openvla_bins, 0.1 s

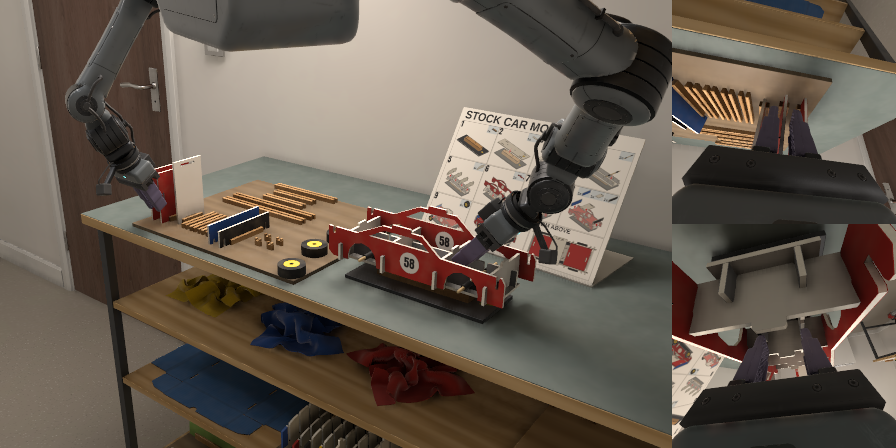R 239 57 1272, -51 56 65, -61 29 -74, 46. L -412 -49 1618, 31 66 68, -78 -23 58, 18. Base. Camera 610, 0 -93 -37

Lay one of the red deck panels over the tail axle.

128 128 128 128 128 128 126 128 129 129 128 128 128 50 128 128 128
